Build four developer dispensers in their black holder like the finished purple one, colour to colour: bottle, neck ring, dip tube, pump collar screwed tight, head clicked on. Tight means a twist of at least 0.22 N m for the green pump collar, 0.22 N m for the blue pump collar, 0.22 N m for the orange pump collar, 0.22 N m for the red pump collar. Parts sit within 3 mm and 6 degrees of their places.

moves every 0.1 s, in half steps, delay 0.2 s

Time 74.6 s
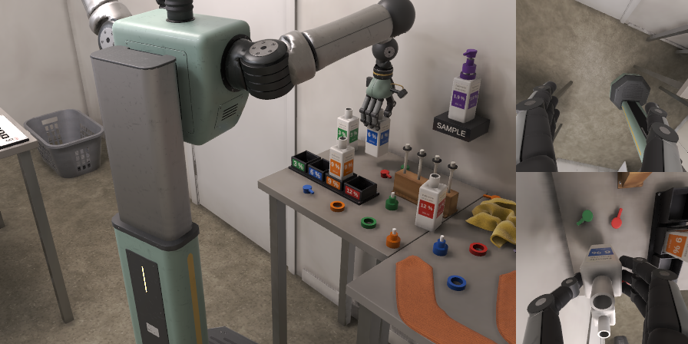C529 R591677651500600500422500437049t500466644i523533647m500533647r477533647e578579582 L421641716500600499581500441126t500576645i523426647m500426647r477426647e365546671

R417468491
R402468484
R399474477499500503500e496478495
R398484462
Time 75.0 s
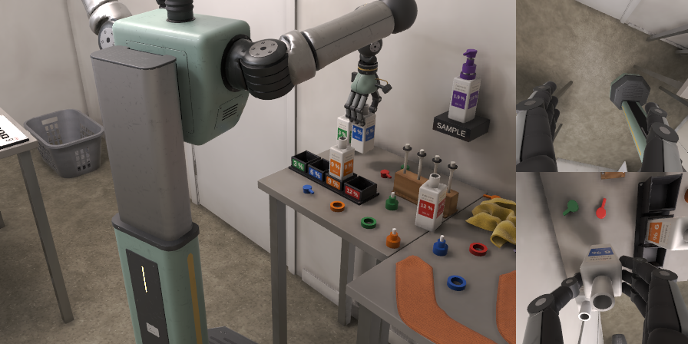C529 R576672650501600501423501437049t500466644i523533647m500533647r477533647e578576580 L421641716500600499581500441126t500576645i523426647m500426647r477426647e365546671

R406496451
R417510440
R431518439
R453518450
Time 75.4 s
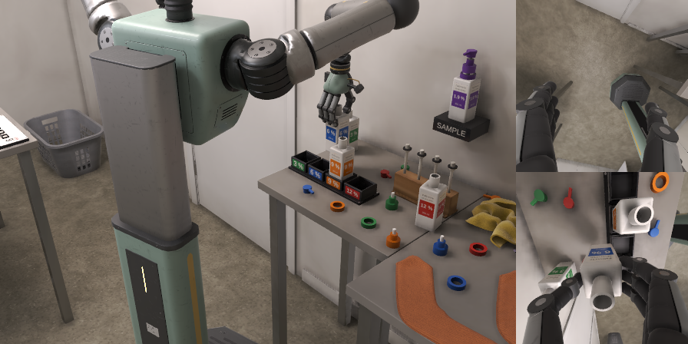C529 R555670642500600500423500437049t500466644i523533647m500533647r477533647e579573577 L421641716500600499581500441126t500576645i523426647m500426647r477426647e365546671

R472512466
R487506483
hold
R499498498
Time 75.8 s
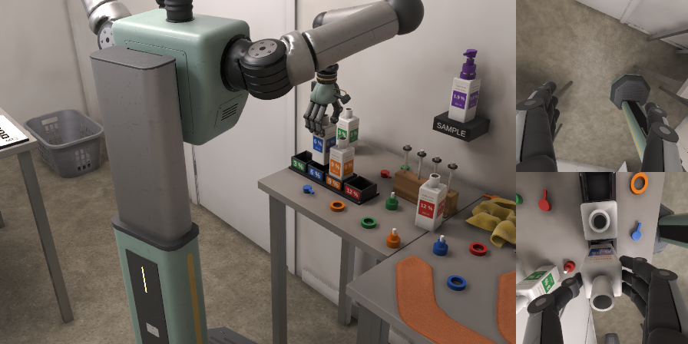C529 R545673633500600500423500437049t500466644i523533647m500533647r477533647e581575574 L421641716500600499581500441126t500576645i523426647m500426647r477426647e365546672

hold
R499500498
R499508498
R501518497
R501524497
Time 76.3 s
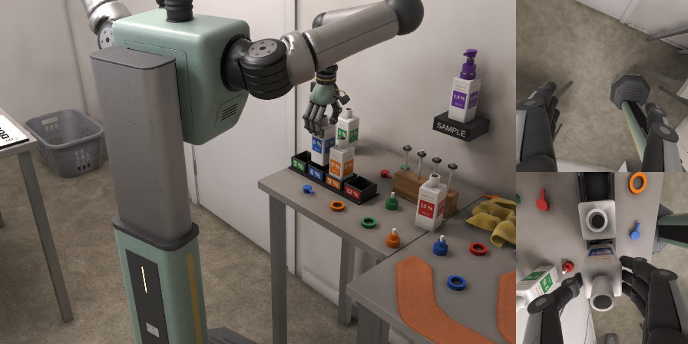C529 R545674633499600500423500437049t500466644i523533647m500533647r477533647e581576574 L421641716500600499581500441126t500576645i523426647m500426647r477426647e365546672

R501530497e498512511
R499536498
R499538498
R499528496
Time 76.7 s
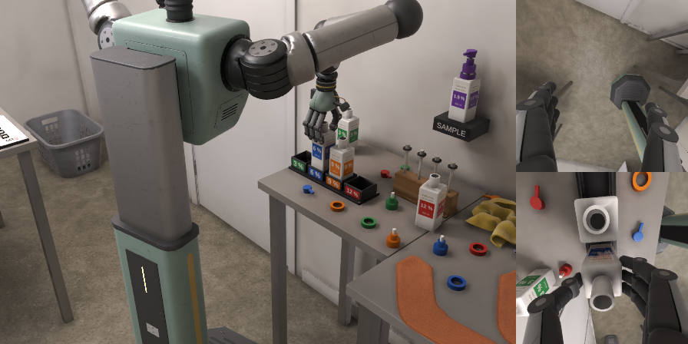C529 R545680633499600500423499437049t500466644i523533647m500533647r477533647e581578575 L421641716500600499581500441126t500576645i523426647m500426647r477426647e365546672

R500516496t500516496i500491498m500490498r500490498
R501506497t500506499i500497499m500497499r500497499
Rt500499500i500501500m500501500r500501500
hold
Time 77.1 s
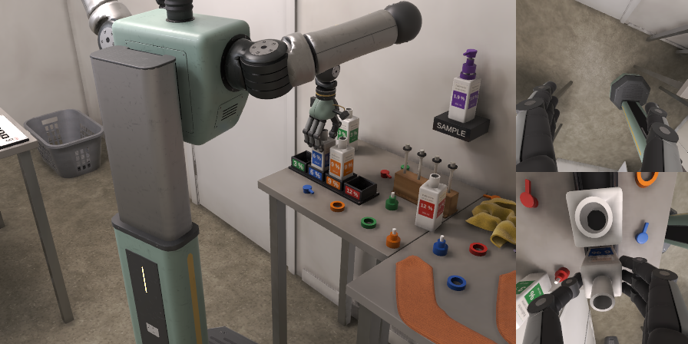C529 R545686633499600500423499437050t500466644i523533647m500533647r477533647e581582577 L421641716500600499581500441126t500576645i523426647m500426647r477426647e365546672

Rt500499500i500501500m500501500r500501500
Rm500501500r500501500
Rt500497500i500503500m500503500r500503500
Rt500493500i500507500m500507500r500507500
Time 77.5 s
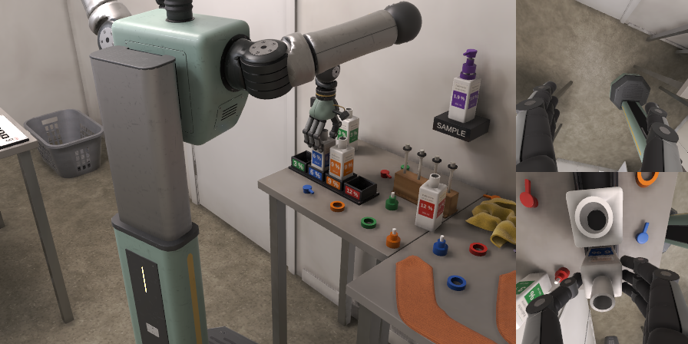C529 R545686633499600500423499437054t500464644i523535646m500535647r477535647e581582577 L421641716500600499581500441126t500576645i523426647m500426647r477426647e365546672

Rt500492500
hold
hold
hold
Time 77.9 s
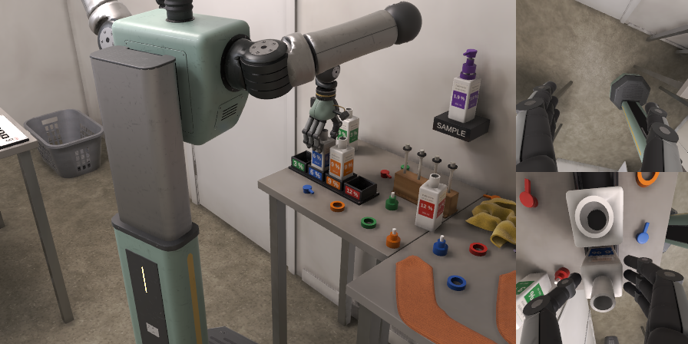C529 R545686633499600500423499437065t500458644i523541647m500541647r477541647e581582577 L421641716500600499581500441126t500576645i523426647m500426647r477426647e365546672

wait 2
R499484498
R499466498t500499500i500501500m500501500r500502500
R505440507t500498500i500502500m500502500
R514422520
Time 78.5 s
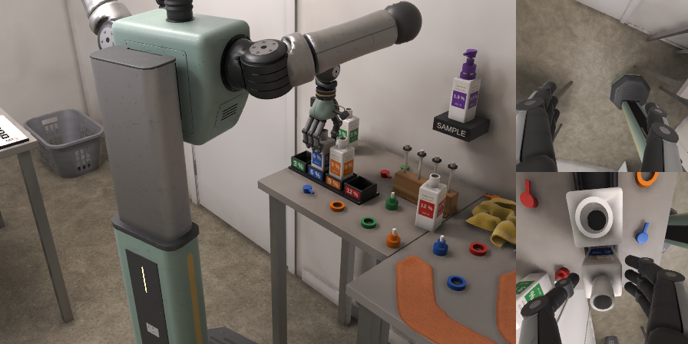C529 R545685633499600500423499437068t500456644i523542646m500542647r477542647e581581577 L421641716500600499581500441126t500576645i523426647m500426647r477426647e365546672

R528430545e481460518
R541450572e467456543
R549472588e460464558
R555488592499500498500e461486564
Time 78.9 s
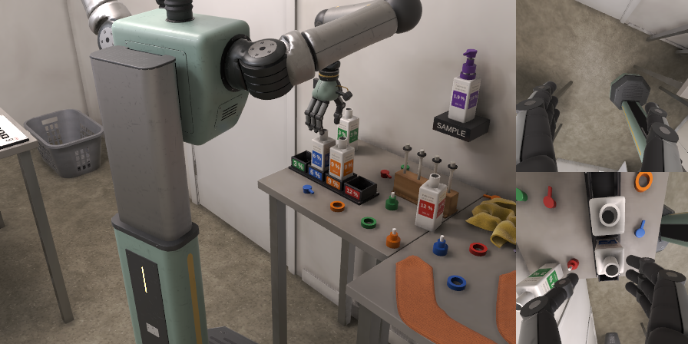C529 R549671638499600500423500437071t500455644i523544646m500544647r477544647e579574576 L421641716500600499581500441126t500576645i523426647m500426647r477426647e365546672

R555500592
R554510591
R550512586
R547512578
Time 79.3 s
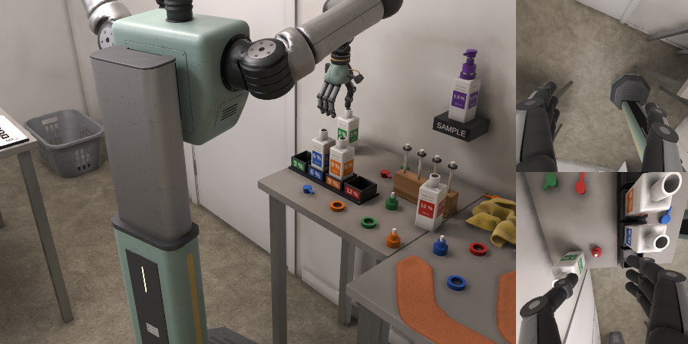C529 R560667659499600499423499437071t500455644i523544646m500544647r477544647e571570590 L421641717500600499581500441126t500576645i523426647m500426647r477426647e365546672

R534508555504500499500
R521506533
R511502513
hold
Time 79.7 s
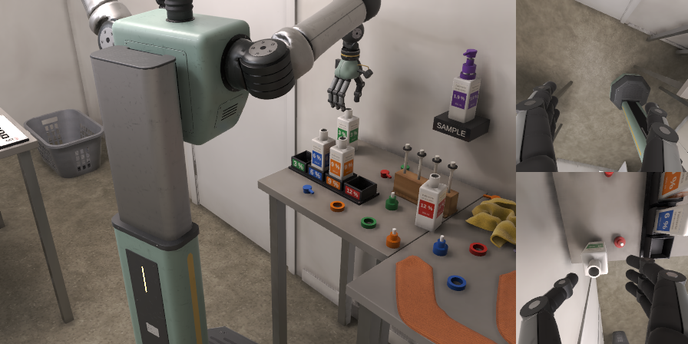C529 R570670676499600499423499437072t500455644i523544646m500544647r477544647e561575604 L421641717500600499581500441126t500576645i523426647m500426647r477426647e365546671

hold
hold
R501508497
R500522496
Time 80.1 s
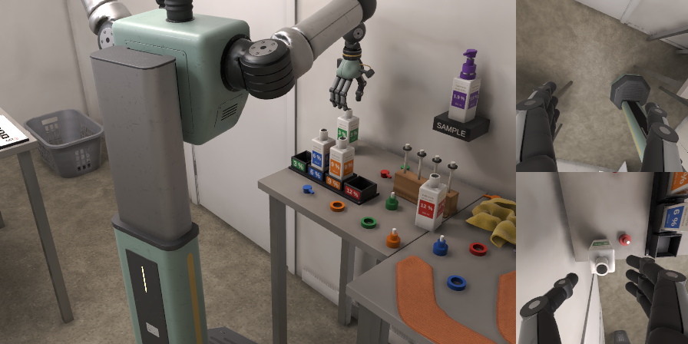C529 R571670678500600500423500437072t500455644i523544646m500544647r477544647e560576606 L421641716500600499581500441126t500576645i523426647m500426647r477426647e365546671

R500540496
R500554496
R500556496
R499550496t500502500i500498500m500498500r500498500
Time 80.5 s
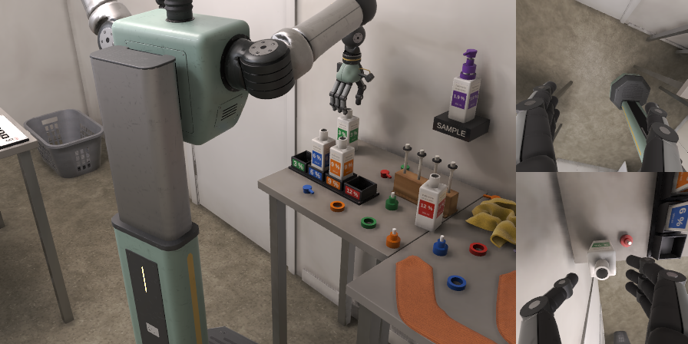C529 R571675678500600500423500437072t500455644i523544646m500544647r477544647e560579607 L421641716500600499581500441126t500576645i523426647m500426647r477426647e365546671

R499536496t500506500i500495500m500495500r500495500
R499522496t500509500i500491500m500491500r500491500
R500510496t500512500i500489500m500489500r500489500
Rt500503500i500499500m500499500r500499500
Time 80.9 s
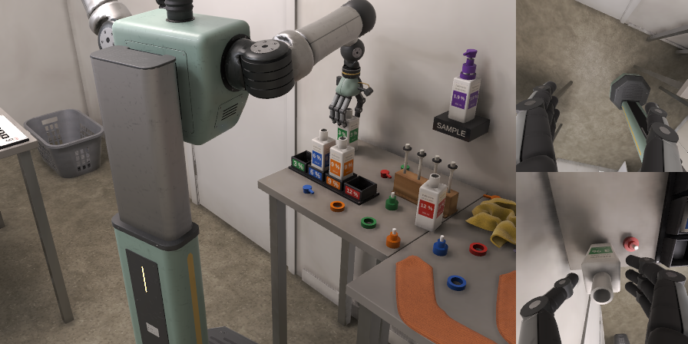C529 R571686678500600500423500437069t500456644i523542646m500542647r477542647e560586608 L421641716500600499581500441126t500576645i523426647m500426647r477426647e365546671

Rt500510499i500495499m500496499r500496499
Rt500499500i500498500m500498500r500498500
Ri500495500m500495500r500495500
Rt500505500i500498500m500498500r500498500
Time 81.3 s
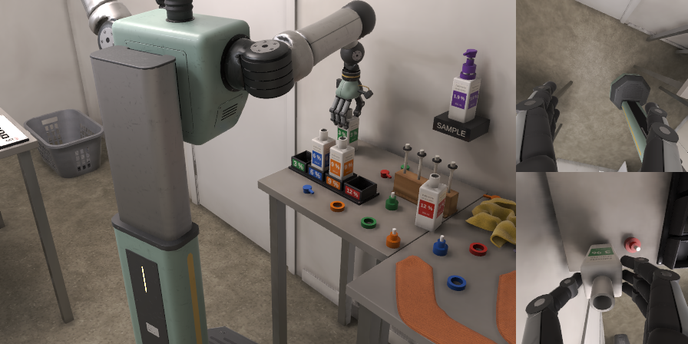C529 R571688678500600500423500437053t500465644i523535646m500535646r477535646e560587608 L421641716500600499581500441126t500576645i523426647m500426647r477426647e365546671

Rt500516497i500495499m500495499r500495499
R499496496t500525494i500492498m500492498r500492498
R499490496i500490498m500490498r500490498
R501480497t500522494i500488498m500488498r500488498
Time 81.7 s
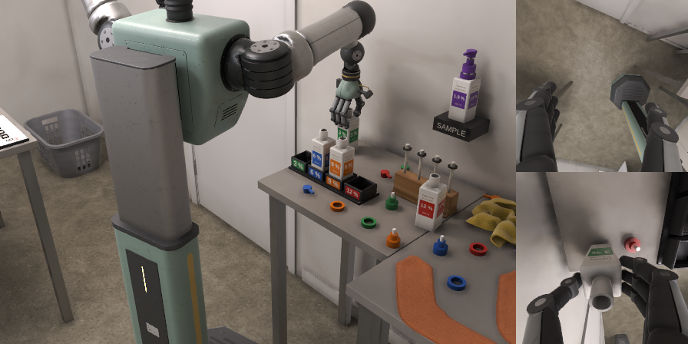C529 R571687678500600500423500437051t500466645i523534646m500534646r477534646e560587608 L421641716500600499581500441126t500576645i523426647m500426647r477426647e365546671

R501464497i500487498m500487498r500487498
R500454496
R500460496
R500472496
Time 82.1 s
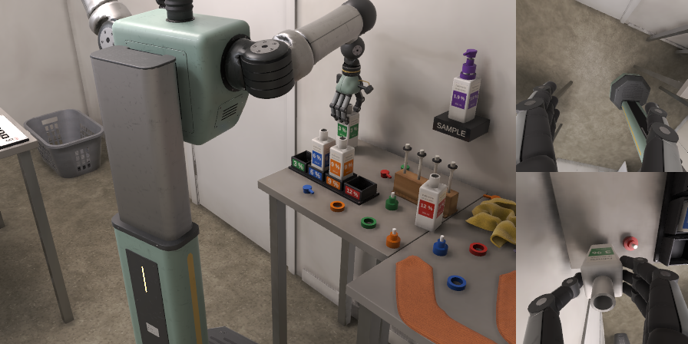C529 R571682678500600500423500437049t500467644i523534646m500534646r477534646e560584608 L421641716500600499581500441126t500576645i523426647m500426647r477426647e365546671

R499488496
hold
hold
R500498496
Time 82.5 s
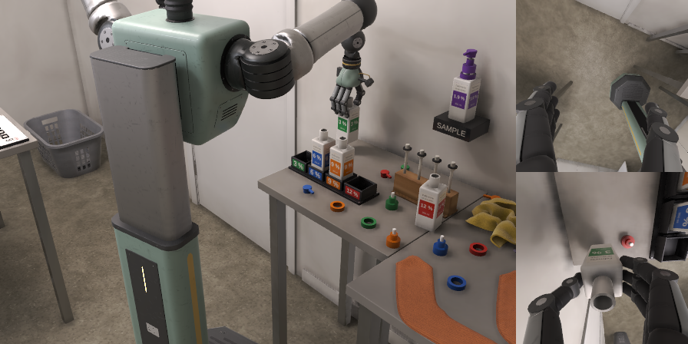C529 R571677678500600500423500437049t500467644i523534646m500534646r477534646e560581607 L421641716500600499581500441126t500576645i523426647m500426647r477426647e365546671

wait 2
R493486492
R483474483
R464464467
R442464449
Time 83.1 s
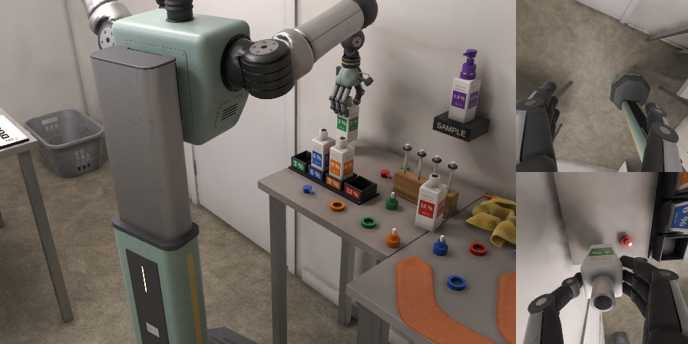C529 R570676677500600500423500437049t500467644i523534646m500534646r477534646e561580606 L421641717500600499581500441126t500576645i523426647m500426647r477426647e365546671

R427474438
R420490432
R418500431e521494471
R418506433e515496477
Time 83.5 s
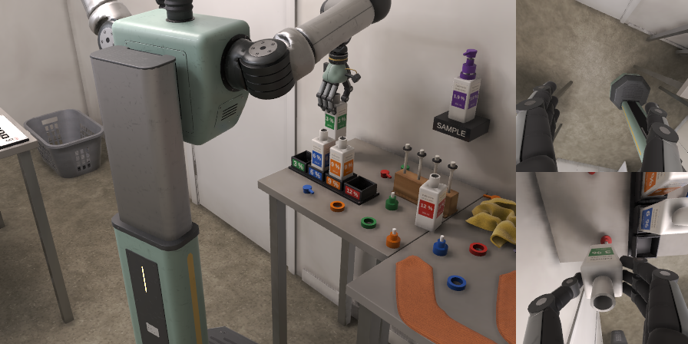C529 R557670667500600501423501437049t500467644i523534646m500534646r477534646e567574598 L421641716500600499581500441126t500576645i523426647m500426647r477426647e365546671

R421512434e511502485
R430514441499500503500e508508493
R449512456
R470508471
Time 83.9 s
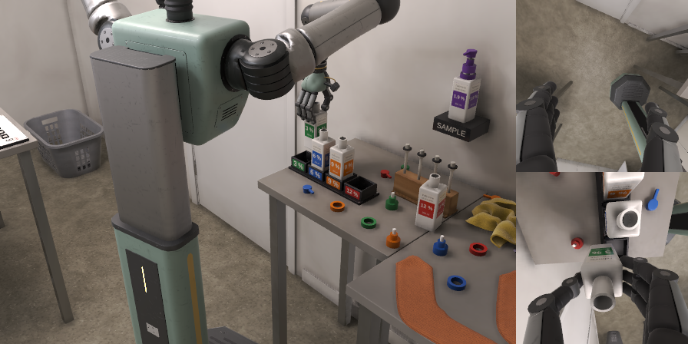C529 R539672653501600501423501437049t500467644i523534646m500534646r477534646e571573592 L421641716500600499581500441126t500576645i523426647m500426647r477426647e365546671

R486504486 L501498497
R495500493
hold
hold
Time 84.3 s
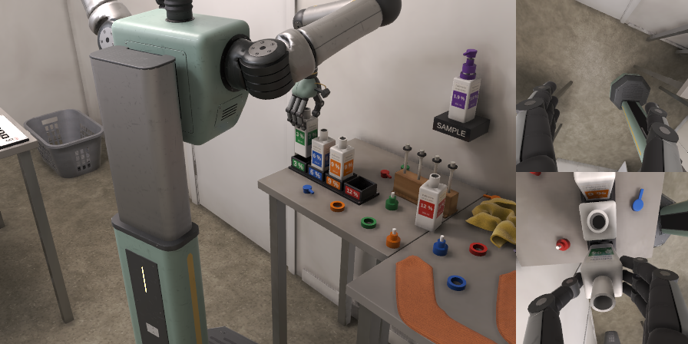C529 R533674648500600500422500437049t500467644i523534646m500534646r477534646e572574591 L421641716500600499581500441126t500576645i523426647m500426647r477426647e365546672

R499508498
R499518498
R501526497
R501530497
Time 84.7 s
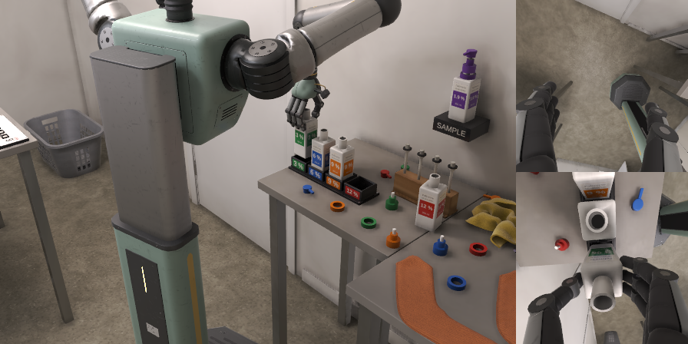C529 R533675648499600500423500437049t500467644i523534646m500534646r477534646e572575591 L421641716500600499581500441126t500576645i523426647m500426647r477426647e365546672

R501536497
R501538497
R500528496500500500500
R499518496t500516496i500491498m500491498r500491498
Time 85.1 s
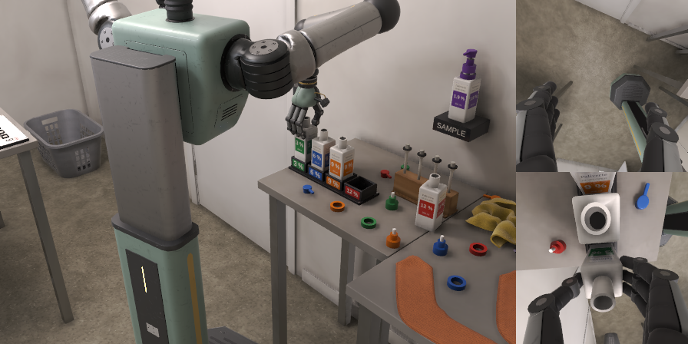C529 R533682648500600500423500437049t500467644i523534646m500534646r477534646e572579593 L421641717500600499581500441126t500576645i523426647m500426647r477426647e365546672

Rt500506499i500497500m500497500r500497500
Rt500499500i500501500m500501500r500501500
hold
Ri500501500m500501500r500501500
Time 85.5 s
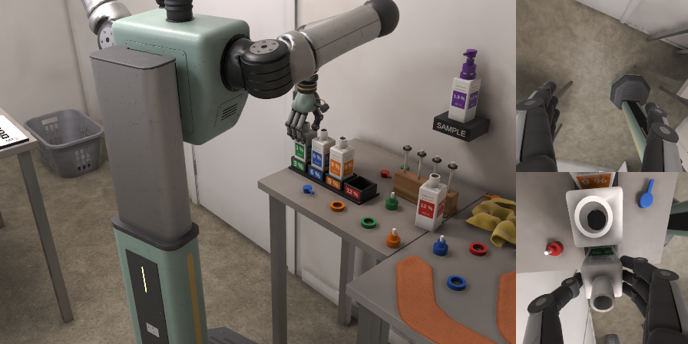C529 R533686648500600500423500437051t500466644i523534646m500534646r477534647e572582594 L421641716500600499581500441126t500576645i523426647m500426647r477426647e365546672

Rt500499500i500501500m500501500r500501500
Rt500497500i500503500m500503500r500503500
Rt500492500i500507500m500507500r500507500
Rt500491500
Rt500494500i500504500m500504500r500504500
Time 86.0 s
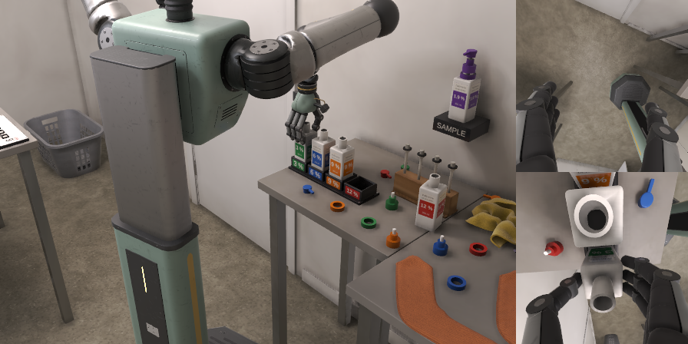C529 R533686648500600500423500437056t500463645i523537646m500537647r477537647e572582594 L421641717500600499581500441126t500576645i523426647m500426647r477426647e365546672

hold
hold
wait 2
R501488497
R501472497
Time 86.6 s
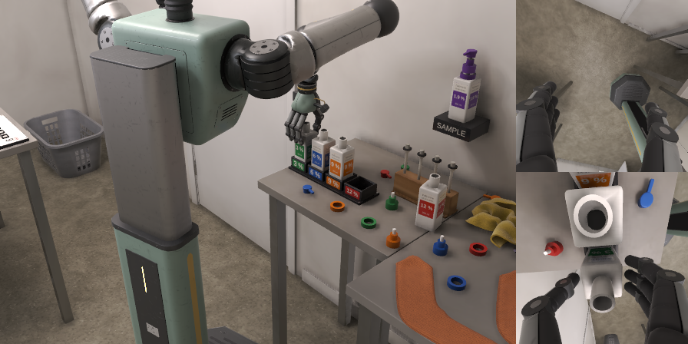C529 R533686648500600500423500437067t500457645i523542646m500542647r477542647e572582594 L421641717500600499581500441126t500576645i523426647m500426647r477426647e365546672

R505448496
R515430494t500498500i500501500m500502500r500502500e501454480
R541432489i500502500
R564440484
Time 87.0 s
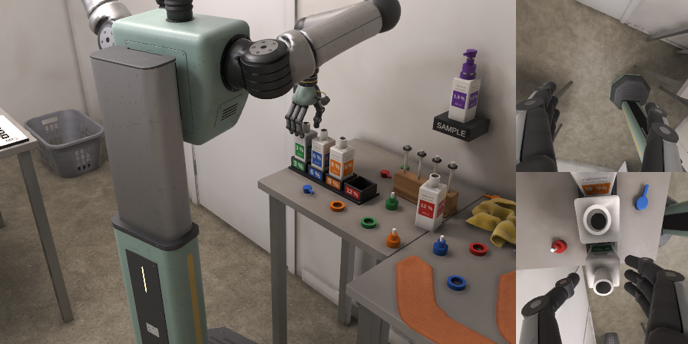C529 R534678648500600500423500437067t500457645i523542646m500542647r477542647e572579592 L421641717500600499581500441126t500576645i523426647m500426647r477426647e365546672

R575454482500500500500
R573466483e510474460
R553478488e501472474
R531484492e497478486
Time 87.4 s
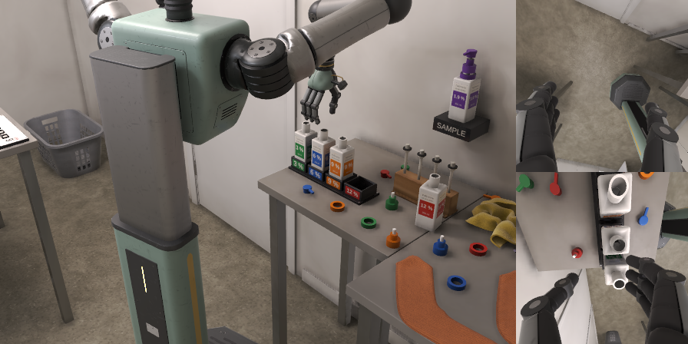C529 R547666645500600500423500437071t500455645i523543646m500543647r477543647e576571582 L421641716500600499581500441126t500576645i523426647m500426647r477426647e365546672

R513492495
hold
hold
hold
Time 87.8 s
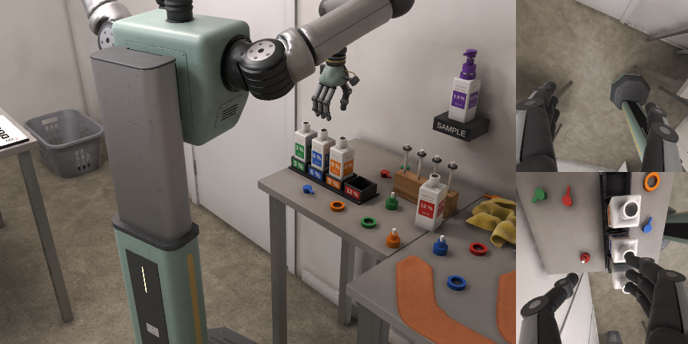C529 R553664644500600500423500437071t500455645i523543646m500543647r477543647e576566578 L421641716500600499581500441126t500576645i523426647m500426647r477426647e365546671

B500500499
B500500492
B500500478
B501500463
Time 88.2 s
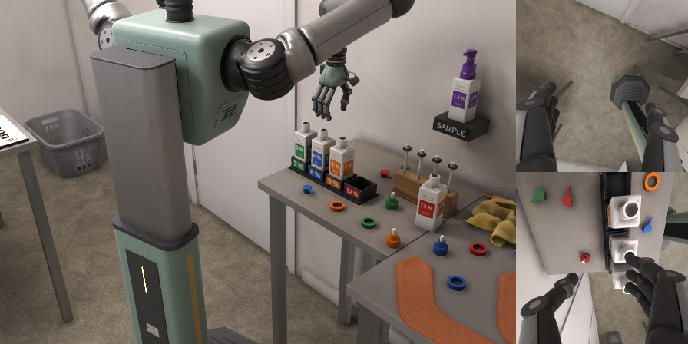C529 R554664644500600500422500437071t500455645i523543646m500543647r477543647e576566578 L422641717500600499581500441126t500576645i523426647m500426647r477426647e365546672

B501500449
B501499439
B501499432
B502499430
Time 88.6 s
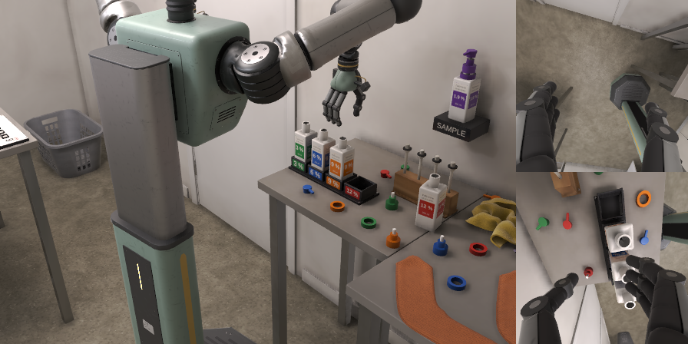C529 R563664630500600500415500447071t500455645i523543646m500543647r477543647e576566564 L441641718500600499573500431126t500576645i523426647m500426647r477426647e377546679

B502500431
B501500438
B500499445
B501499458
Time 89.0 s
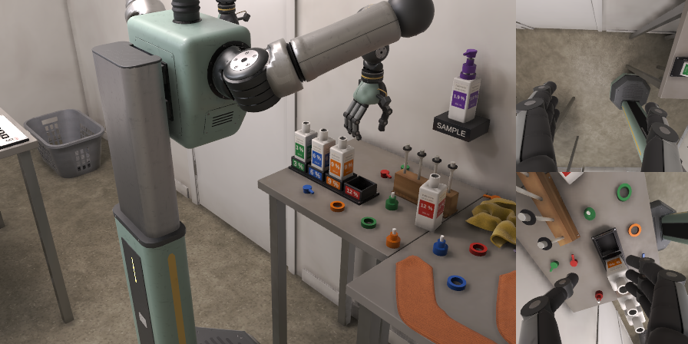C529 R574664603500600500406500466071t500455645i523543646m500543647r477543647e574566537 L474641716499600499557500418126t500576645i523426647m500426647r477426647e402546691

B501500473
B500500488
hold
hold
